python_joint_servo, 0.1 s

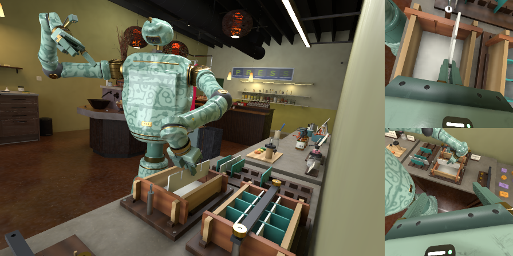R joints 73 58 -37 114 -90 96 -68, 396 -170 1329, 8 78 -62, 98 4 19, 110. L joints 69 31 -85 61 134 -140 60, 439 313 957, -53 25 -81, 42 91 0, 5. Torso joints 444. Base. Camera 1113 422 1245, -97 -18 -18, -20 98 10
right.servo_j([1.266, 1.012, -0.644, 1.993, -1.570, 1.677, -1.182])
right.gripper.move(0.110)
left.servo_j([1.210, 0.546, -1.483, 1.066, 2.330, -2.451, 1.054])
left.gripper.move(0.005)
torso.move(0.444)
base.move(0.000, 0.000, 0.000)

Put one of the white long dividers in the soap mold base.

left.servo_j([1.165, 0.501, -1.454, 0.980, 2.247, -2.410, 0.983])
left.gripper.move(0.000)
